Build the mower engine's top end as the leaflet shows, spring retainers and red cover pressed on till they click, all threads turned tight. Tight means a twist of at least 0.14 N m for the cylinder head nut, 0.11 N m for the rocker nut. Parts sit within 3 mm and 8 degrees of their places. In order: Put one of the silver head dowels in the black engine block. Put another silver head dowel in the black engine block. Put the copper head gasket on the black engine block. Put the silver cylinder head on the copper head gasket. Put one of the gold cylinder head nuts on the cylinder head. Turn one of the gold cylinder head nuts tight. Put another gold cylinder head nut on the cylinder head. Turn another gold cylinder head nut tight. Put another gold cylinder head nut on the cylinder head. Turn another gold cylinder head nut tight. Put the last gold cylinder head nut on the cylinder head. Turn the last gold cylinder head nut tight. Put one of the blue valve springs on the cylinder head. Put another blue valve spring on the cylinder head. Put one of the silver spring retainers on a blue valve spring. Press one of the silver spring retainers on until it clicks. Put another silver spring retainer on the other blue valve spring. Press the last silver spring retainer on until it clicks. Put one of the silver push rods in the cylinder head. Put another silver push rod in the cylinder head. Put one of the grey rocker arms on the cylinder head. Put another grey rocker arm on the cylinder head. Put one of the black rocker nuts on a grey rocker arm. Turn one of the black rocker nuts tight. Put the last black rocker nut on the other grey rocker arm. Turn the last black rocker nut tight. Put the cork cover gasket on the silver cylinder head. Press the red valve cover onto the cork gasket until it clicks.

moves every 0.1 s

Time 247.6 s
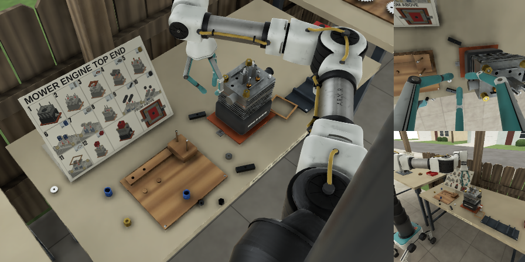C552 R507709446520598498596481519032t500478699i519511700m481511700e572636400

R454528433495474505500
R454528433495473505500
R454528433495473505500e486508504
R454528433496473505500
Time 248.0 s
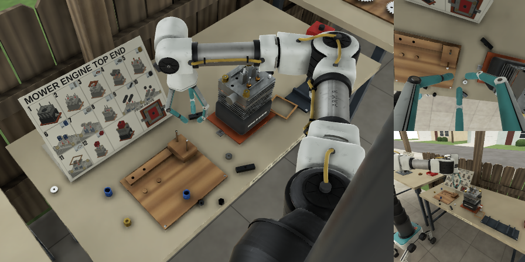C552 R493719426516599499588486546032t500478699i519511700m481511700e569639401

R454527434496474506500
R454527434497473506500
R454528434497473506500
R454528434497473505500e467515505
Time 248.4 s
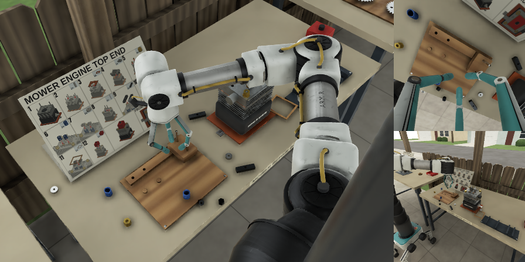C552 R478728406511599500571493570032t500478699i519511700m481511700e561643402

R454528433497473505500
R454528433498473505500
R454528434499473505500
R454529433499473505500
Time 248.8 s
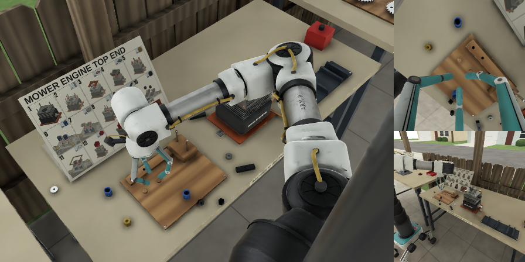C552 R464737386506600500548497588032t500478699i519511700m481511700e548649403

R455527435499474505500e452523496
R460525441499476505500e456521494
R467520451500480504500e464516494
R478513467500487503500
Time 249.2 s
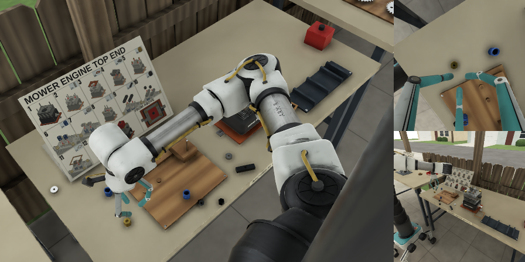C552 R450745368502600500524500597032t500478699i519511700m481511700e532656402

hold
hold
hold
hold
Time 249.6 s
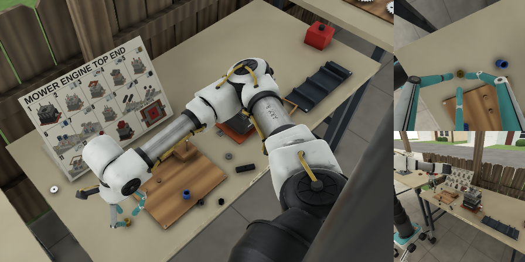C552 R448747364500600500518500598032t500478699i519511700m481511700e529657401

hold
hold
R500499499
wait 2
R500505500500487500500
R499511500500473500500
R499516500500461500500
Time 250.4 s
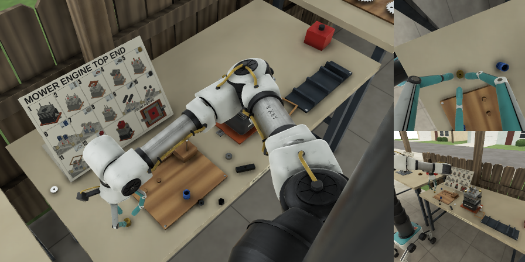C552 R447748364500600500508500600032t500478699i519511700m481511700e529657401

R499519500500457500500
R499522500500466500500e498503499
R499522500500478501500e497505498
R500517499
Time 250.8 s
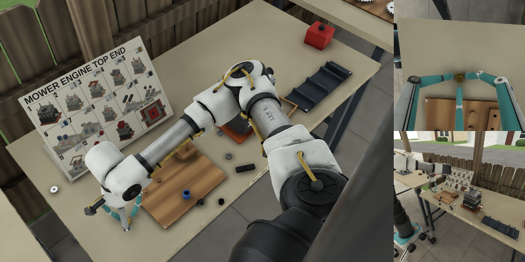C552 R447755364500600500470500595032t500478699i519511700m481511700e527659400

Rt500502500i497498500m503498500
Rt500508500i495497500m508496500
Rt500510500i495497500m509495500
Rt500504500i495497500m505497500
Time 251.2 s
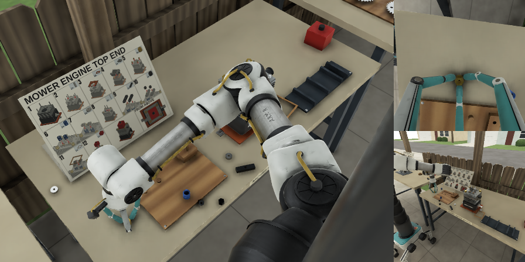C552 R447757364500600500466500594019t500485699i515508700m487508700e527659400

Ri498499499
Rt500504498i493496497m506496497
Rt500509497i488493495m511493495
Rm511494495
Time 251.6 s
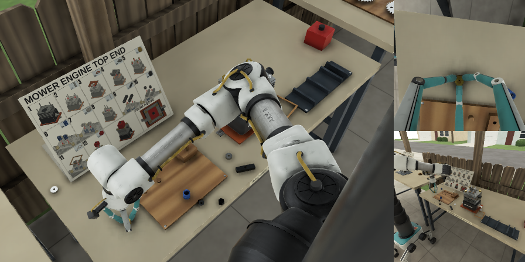C552 R447758364500600500466500594014t500486699i512507699m489506699e528659400

R500497499m511494496
R500488499i488494496
R500480499t500508498
R500480499m511494496
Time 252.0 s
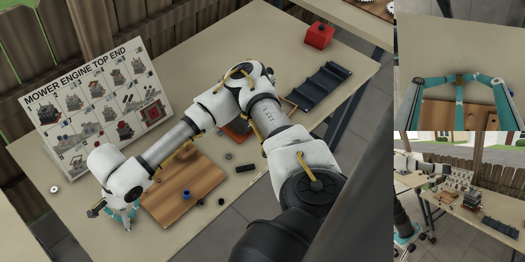C552 R447755364499600500466500594014t500487699i512507699m489506699e528658400

Rt500509497i488493495m512494495
hold
Ri487493495m513493495
hold
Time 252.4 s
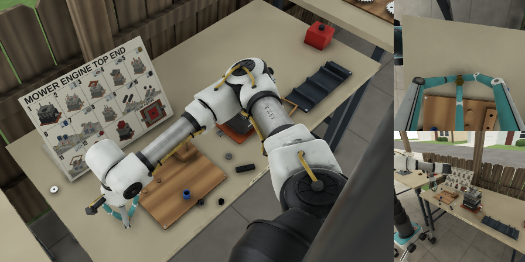C552 R447752364500600500466500594013t500487699i512507699m489506699e528657401

R500498498t500509497i486492495
R502497500500498500500m513492495
R511492509500490500500t500510497i485492494m514492495
R524485521501480500500
R538477534501468500500
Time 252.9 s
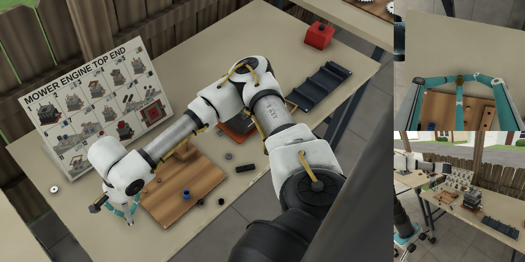C552 R449751367500600500459500591013t500487699i512507699m489506699e531655402

R549470544500458500500i485491494m515492494e562466508
R555466550500453499500
R558465551500450499500
R559465551500449499500
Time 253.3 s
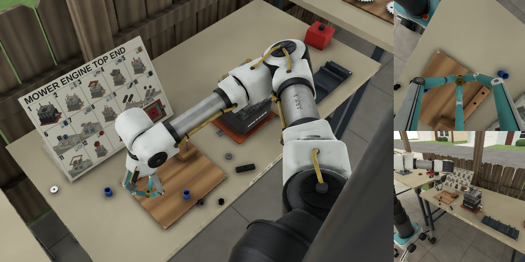C552 R465741382499600500422500563013t500487699i512507699m489506699e551645404

R559465552500449499500
R559464552500449499500
R558464553501449499500
R558464552501449500500
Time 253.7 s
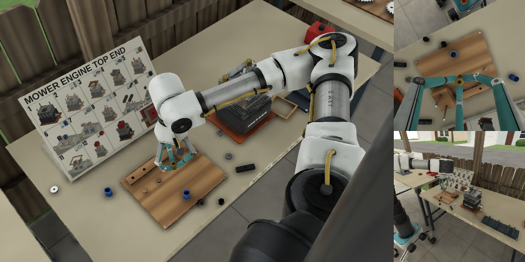C552 R483731398499600500401500514013t500487699i512507699m489506699e573639400

R559465552501448499500
R559464552500448499500
R559465552500448499500
R559464553500449499500
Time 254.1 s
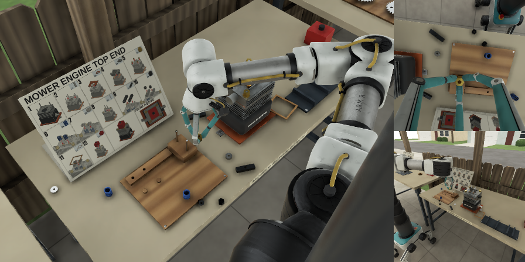C552 R501720415500600500408500460013t500487699i512507699m489506699e590635392

R559464552500449500500
R559464552501449499500
R559464552501448500500
R559464552501448499500
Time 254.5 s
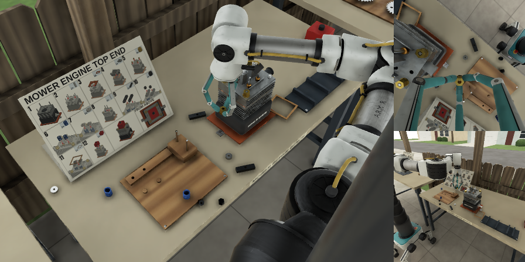C552 R519710432500600500442499418013t500487699i512507699m489506699e599634386

R559465553501448499500
R560469553501448499500
R561474554501447500500
R562486554501447500500
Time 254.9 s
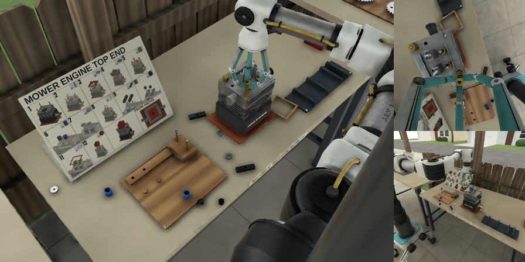C552 R538700450500600500494500400013t500487699i512507699m489506699e603633384

R560500552501448500500i484492493
R549515542501457499500
R536524531501468499500
R521520517501481499500
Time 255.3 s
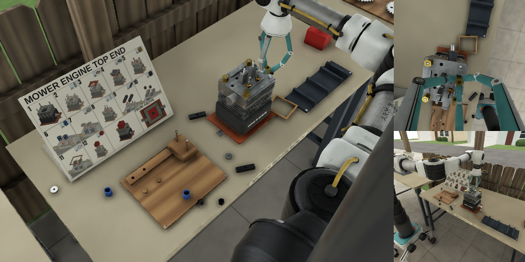C552 R554703464499600499541500409013t500487699i511507699m489506699e601633385

R511512507
hold
hold
hold
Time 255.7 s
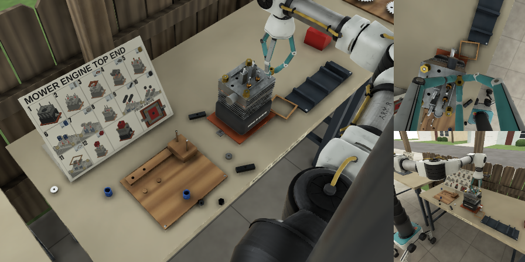C552 R557706467500600500549500413013t500487699i511507699m489506699e601633385

R499498498501500500500
hold
hold
R500500498500499500500
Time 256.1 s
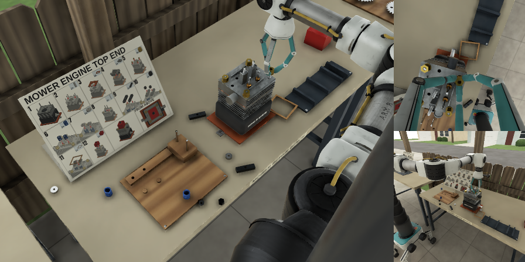C552 R556706467500600500549500413013t500487699i511507699m489506699e601633385

R500502499500498500500
R500504498
R500504498
R500503498
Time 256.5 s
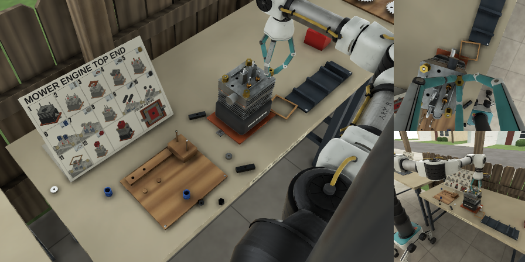C552 R556708467500600500550500413013t500487699i511507699m489506699e601633385

hold
hold
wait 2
R500503498
R500507498500503501500
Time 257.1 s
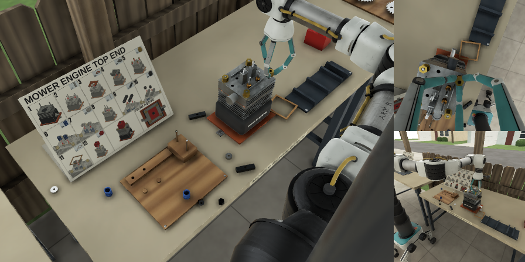C552 R556708467500600500550500413013t500487699i511507699m489506699e601633385

R502508499497519507500
R504505499494538513500
R506501500491554517500
R506500499488562518500
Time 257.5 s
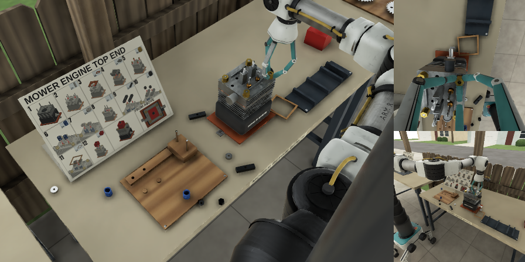C552 R557711467489599497522499402013t500487699i512507698m489507699e602633384

R504500499486568512500
R502499499484572506500i485492495
R501499499482576500500
R500498499481578498500
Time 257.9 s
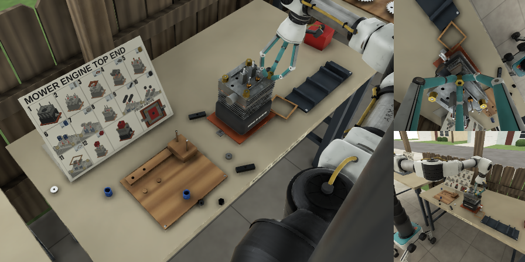C552 R557711467476597495451484415013t500488698i512507698m489507700e604633382

R500498498480579497500
R499498498480579496500
R499498498480579496500i483493494m515489493
R499498498480579496500
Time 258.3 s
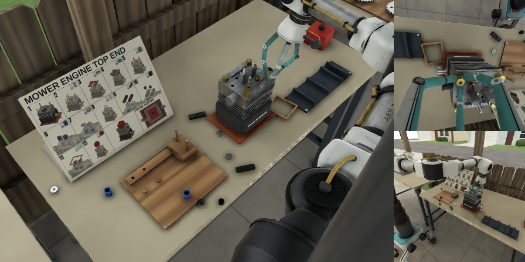C552 R557711467476597495404476485013t500488698i513506699m490508699e604632382

R499498498480579496500
R499498498480579496500i482493493m513489494
R499498498481579496500
R499498498481579496500
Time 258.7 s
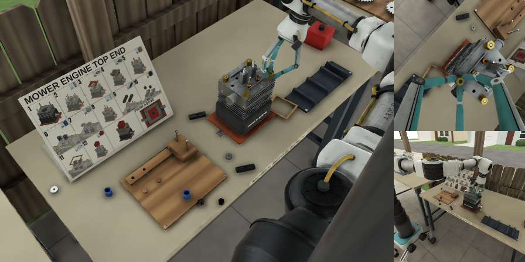C552 R557711467476597494426486565013t500487699i513506700m490507699e604632383

R499498498481579496500
R499498498480579497500i482495493m513491495
R499498498480579497500e497504504
R499498498480579497500
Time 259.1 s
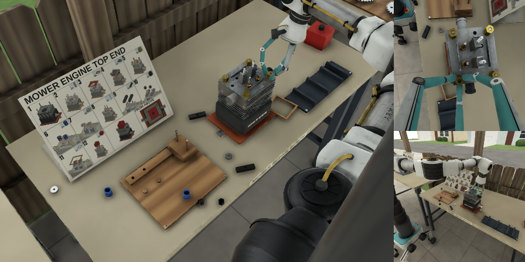C552 R557710467476597495500506600014t500486699i512506699m490507699e604632382

R499498498480579496500
R499498498480579496500
R499498498480580496500t500512496i485494494m513490495
R499498498481580496500
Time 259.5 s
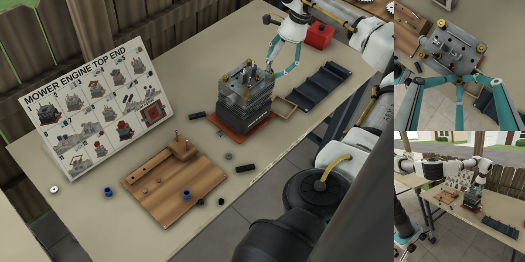C552 R557710467476597494574522563014t500486699i510507699m488507699e604632382

R500498498481580496500
R500498498481579496500
R500498498480579496500i487492495m515490494
R500498498481575496500t500509497i491494497m512493496
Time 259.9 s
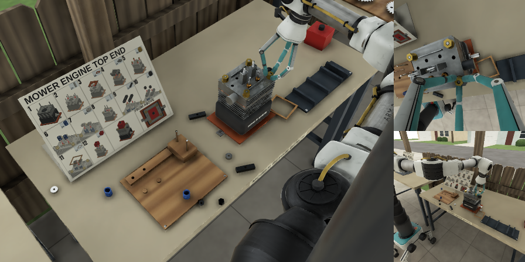C552 R557710467476597495596522481013t500487699i510507698m488506700e604632382

R500498498486556497500t500503499i497498499m504497498
Rt500499500i500501500m499500500
Rt500498500i501501500
R500498498499505500500t500498500i501501500m498500500
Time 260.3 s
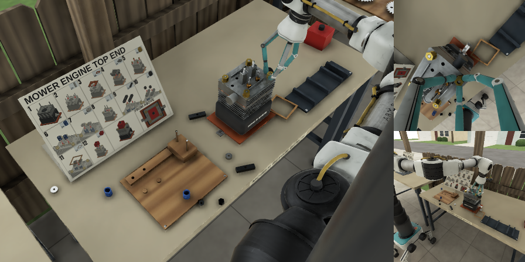C552 R557710467476597494576515437017t500485699i512508698m487508700e604632382

Rt500497500i501501500m498501500
Rt500495500i504503500m495503499
Ri505502500
Ri504501501m497502500
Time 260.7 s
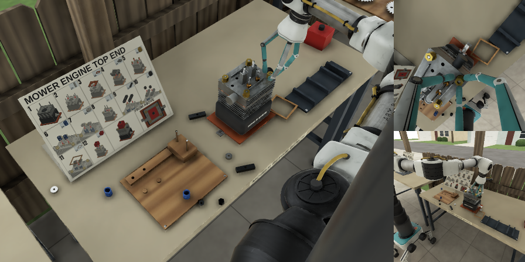C552 R557710467476597495575515436026t500480699i515510698m482510699e604632382

hold
Ri501500501
R500495498500500503500m501500500
R501492499499500505500
R501492499
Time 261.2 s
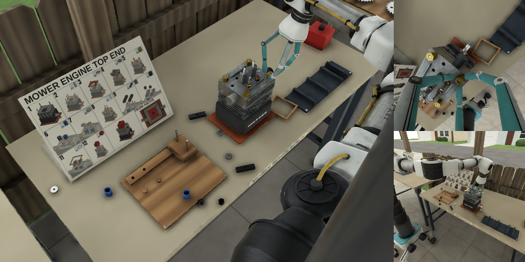C552 R557709467473596494575517436029t500480699i518510700m482510700e604632382

hold
hold
hold
hold
hold
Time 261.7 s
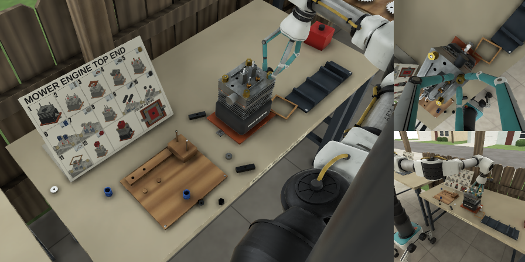C552 R557708467472596494575518436029t500480699i518510700m482510700e604632382

R500498498507478502500
R500498498513457503500
R500498498518438504500
R500499498520431504500
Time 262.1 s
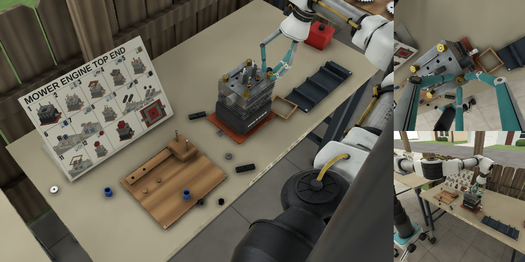C552 R557708467472596493593526475029t500480699i518510700m482511700e604632382

R500499498521429505500
R500498498522428505500
R500498498522427505500
R500498498522427505500
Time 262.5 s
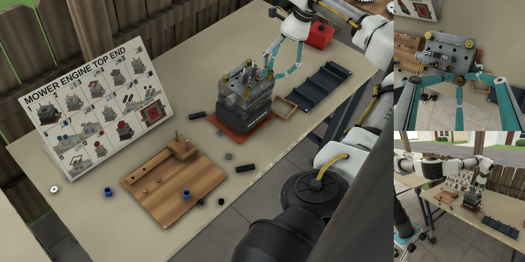C552 R557708467472596494580527553029t500480699i518510700m482511700e604631382

R500499498522427505500
R500499498522427505500
R500498498522427505500
R500498498522427504500
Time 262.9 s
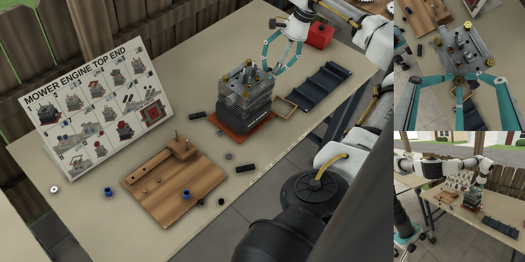C552 R557708467471596494517511598029t500480699i518510700m482511700e605631382

R499498498522427504500
R500498498522427504500
R500498498521427504500
R500498498521427505500
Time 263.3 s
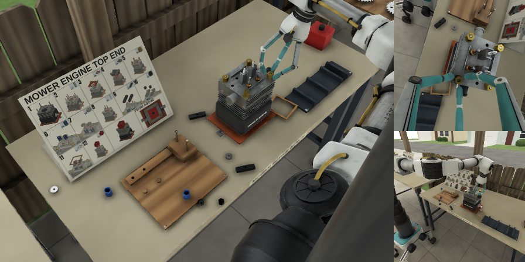C552 R557708467472596494443489581029t500480699i518510700m482511700e605631382

R500499498521427505500
R499499498522427505500
R500498498522427505500
R500498498522427504500
